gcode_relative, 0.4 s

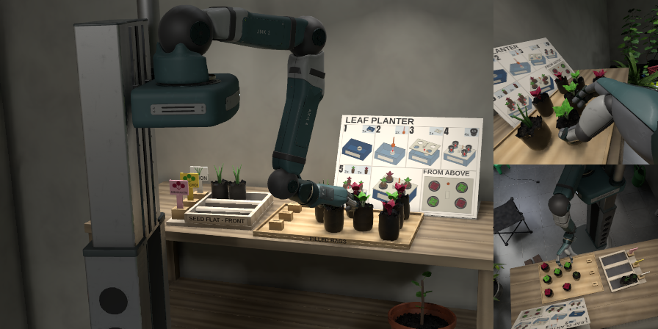R 367 354 88, 5 83 -56, 100 -6 0, 58, tips 15 10 124, 21 83 125, 5 83 125. Base. Camera 363 -1516 634, -12 97 -22, 99 11 -4

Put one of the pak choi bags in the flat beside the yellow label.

G91 G1 X0.3 Y10.0 Z-22.2 A0.1 B0.0 C0.7 S49.5
M100 (thumb) 0.1 -1.3 0.0
M100 (index) 0.0 -4.4 0.0
M100 (middle) 0.0 -5.8 0.1
